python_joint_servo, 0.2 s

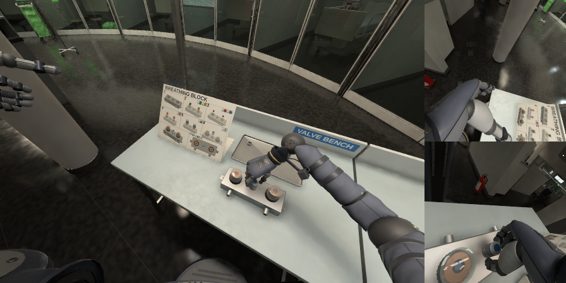R joints 41 35 -48 93 86 -85 -70, 457 -124 81, 0 0 -100, -36 93 0, 25, tips 15 19 124, 16 74 125, 6 43 74, -10 40 66, -22 40 59. L joints 35 112 5 128 95 -93 149, 393 409 509, 71 -27 -65, 6 -90 43, 96, tips 15 12 123, 21 -106 124, 4 -106 125, -13 -107 122, -28 -104 102. Torso joints 767. Base. Camera 129 10 659, 68 8 -73, 12 -99 0
right.servo_j([0.714, 0.612, -0.846, 1.617, 1.508, -1.489, -1.218])
right.gripper.move(0.025)
right.move_thumb(0.015, 0.019, 0.124)
right.move_index(0.016, 0.074, 0.125)
right.move_middle(0.006, 0.043, 0.074)
right.move_ring(-0.010, 0.040, 0.066)
right.move_little(-0.022, 0.040, 0.059)
left.servo_j([0.613, 1.953, 0.081, 2.229, 1.665, -1.619, 2.596])
left.gripper.move(0.096)
left.move_thumb(0.015, 0.012, 0.123)
left.move_index(0.021, -0.106, 0.124)
left.move_middle(0.004, -0.106, 0.125)
left.move_ring(-0.013, -0.107, 0.122)
left.move_little(-0.028, -0.104, 0.102)
torso.move(0.767)
base.move(0.000, 0.000, 0.000)

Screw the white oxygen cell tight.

right.servo_j([0.821, 0.524, -0.931, 1.474, 1.565, -1.698, -1.557])
right.move_thumb(0.015, 0.019, 0.125)
right.move_index(0.015, 0.074, 0.125)
left.servo_j([0.616, 1.953, 0.081, 2.230, 1.666, -1.620, 2.596])
